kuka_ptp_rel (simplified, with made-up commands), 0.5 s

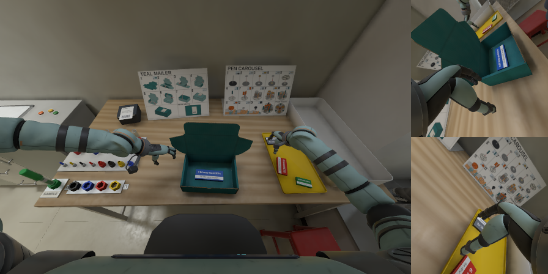R joints 18 50 -22 98 54 -70 49, 494 -341 92, -1 1 -100, 100 0 -1, 75, tips 13 -6 105, 17 80 107, 3 84 105. L joints 77 72 -106 121 63 -21 25, 381 173 140, 3 0 -100, -46 89 -1, 60, tips 13 -3 105, 18 -75 105, 3 -76 106. Torso joints 341. Base. Head 0 49. Camera 90 0 665, 62 0 -78, 0 -100 0

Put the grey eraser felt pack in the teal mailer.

R: PTP_REL {A1 13.52, A2 -4.67, A3 -2.44, A4 -34.16, A5 9.33, A6 16.25, A7 -28.38}
L: PTP_REL {A1 -0.06, A2 0.07, A3 0.07, A4 0.10, A5 -0.12, A6 -0.07, A7 0.10}
L: GRIP(60.1)
